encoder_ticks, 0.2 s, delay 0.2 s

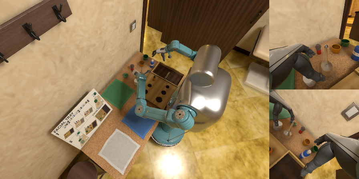R joints 8 46 2 134 38 -92 28, 408 -324 204, 0 0 -100, 100 0 0, 96, tips 15 -12 123, 21 106 124, 4 106 125. L joints 55 6 -72 78 29 -50 72, 510 -125 110, -9 -49 -87, -98 17 0, 80, tips 15 0 125, 22 -94 126, 4 -94 125. Torso joints 367. Base. Camera 198 559 1223, 21 -41 -89, -88 -48 1
2142,2567,2074,3573,2482,1007,2371,96,15,-12,123,21,106,124,4,106,125,2670,2114,1234,2938,2373,1474,2862,80,15,0,125,22,-94,126,4,-94,125,367,0,0,2048

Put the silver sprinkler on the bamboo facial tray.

2142,2567,2074,3573,2482,1007,2371,96,15,-12,123,21,106,124,4,106,125,2659,2080,1230,2887,2355,1501,2863,80,15,0,125,21,-95,126,4,-94,125,367,0,0,2048
